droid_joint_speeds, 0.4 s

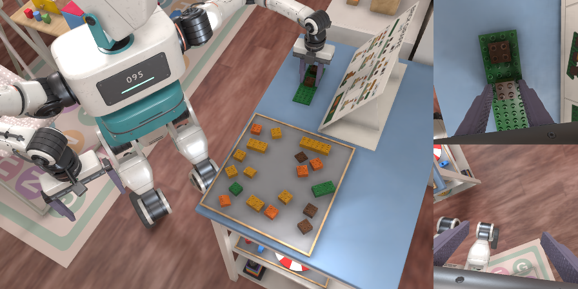R joints -25 135 41 117 129 -79 48, 369 -241 990, 0 0 -100, 0 -100 0, 128. L joints 113 122 -111 111 -102 93 -65, 211 581 785, 0 0 -100, 83 55 0, 46. Torso joints 270. Camera 932 -99 1829, -53 20 -82, 50 86 -11

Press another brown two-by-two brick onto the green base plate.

[0.00, 0.00, 0.00, 0.00, 0.00, 0.00, 0.00, 0.00, 0.01, -0.06, 0.12, 0.05, 0.07, 0.13, 0.09, 0.64, -0.001]
